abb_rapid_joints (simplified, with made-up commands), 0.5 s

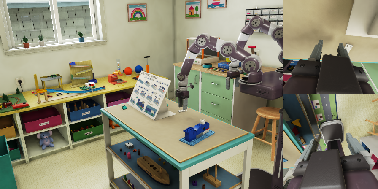R joints -30 23 27 109 0 21 31, 349 -22 165, 0 0 -100, 0 -100 0, 94. L joints 30 57 4 97 -1 23 52, 425 403 86, -1 0 -100, 99 -14 -1, 49. Torso joints 744. Base. Camera -860 1507 731, 82 -49 -31, -53 -85 -5
T_ROB_R: MoveAbsJ [-30.4,23.2,27.0,109.2,-0.4,20.5,30.8], v10, fine, tool0;
T_ROB_R: g_MoveTo 94.0;
T_ROB_L: MoveAbsJ [30.5,56.6,3.8,96.7,-0.8,23.1,52.1], v10, fine, tool0;
T_ROB_L: g_MoveTo 48.6;
Set_torso [744.0];
Set_base [0.0,0.0,0.0];

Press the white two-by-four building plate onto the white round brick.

T_ROB_R: MoveAbsJ [-30.5,23.2,27.0,109.2,-0.3,20.6,30.8], v10, fine, tool0;
T_ROB_L: MoveAbsJ [19.3,68.2,0.7,80.7,-0.1,30.1,58.0], v300, fine, tool0;
